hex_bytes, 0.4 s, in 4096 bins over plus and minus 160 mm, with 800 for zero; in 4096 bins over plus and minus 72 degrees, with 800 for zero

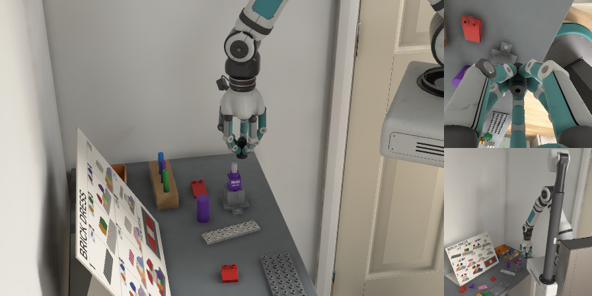R 43 783 1383, 0 100 -1, 90 -1 -44, 16, tips 0 -16 146, 15 -5 146, 9 13 146, -9 13 147, -15 -5 146. Base. Camera 1669, 0 50 87, 100 0 0

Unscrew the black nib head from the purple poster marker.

9F97C7BA68057FA899FDB80080080081381180B8008008007F47F27FE800800800800800800
